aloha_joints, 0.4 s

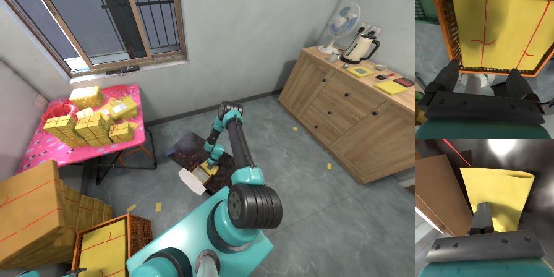R joints 32 79 95 16 18 -59, 412 -329 436, -11 49 -86, 19 -84 -50, 0. L joints 56 49 121 58 -13 -46, 227 528 606, 0 0 -100, 93 -36 0, 94. Camera 30 -42 1492, 48 -34 -81, -58 -82 0
[0.975, 0.855, 2.116, 1.012, -0.229, -0.802, 1.00, 0.560, 1.371, 1.658, 0.273, 0.306, -1.027, 0.00]

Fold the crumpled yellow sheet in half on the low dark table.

[0.975, 0.855, 2.116, 1.013, -0.229, -0.802, 1.00, 0.621, 1.357, 1.585, 0.181, 0.389, -0.991, 0.00]
